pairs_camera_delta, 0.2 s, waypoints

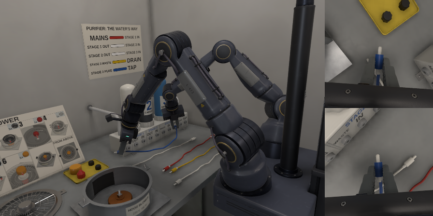R 70 99 1228, 16 79 59, 98 -21 2, 13. L -178 185 981, -30 89 35, -11 -39 91, 13. Base. Camera 528, -6 -96 -27

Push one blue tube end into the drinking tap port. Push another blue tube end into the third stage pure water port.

R: position x=+25 y=-10 z=+21 rotation rx=-0.1 ry=-6.6 rz=-4.5 grip=-13 | L: position x=+35 y=-15 z=+32 rotation rx=+3.4 ry=+8.5 rz=+2.1 grip=-13
